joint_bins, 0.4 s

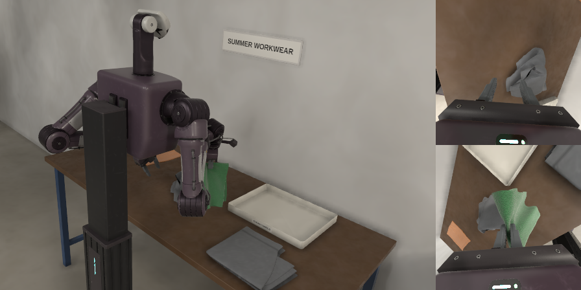R joints -10 15 -35 139 41 -102 46, 351 -78 1084, 27 26 -93, -67 -64 -38, 8. L joints -56 7 0 140 -3 -58 -82, 278 223 969, 43 -2 -90, 90 -2 43, 50. Torso joints 900. Base. Camera -758 -1058 1757, 71 61 -36, 67 -74 8

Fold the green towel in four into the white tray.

128 129 127 128 128 128 129 10 128 127 129 128 126 128 129 116 128 128 128 128
